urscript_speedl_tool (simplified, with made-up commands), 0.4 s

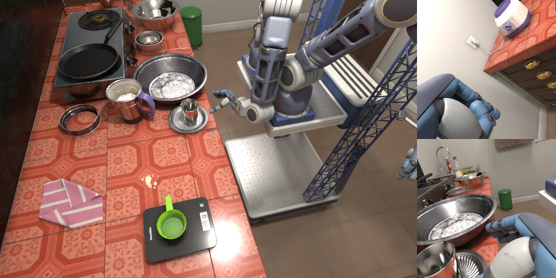R 20 681 707, -86 50 14, 16 -1 99, 81, tips 13 -10 103, 18 89 104, 4 90 105, -11 90 102. L 534 609 339, -13 97 -21, 52 25 82, 0, tips 18 -37 67, 14 -40 105, 6 -36 62, -8 -33 56. Camera 820, 0 79 61, 100 0 0

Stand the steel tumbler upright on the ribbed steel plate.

halt
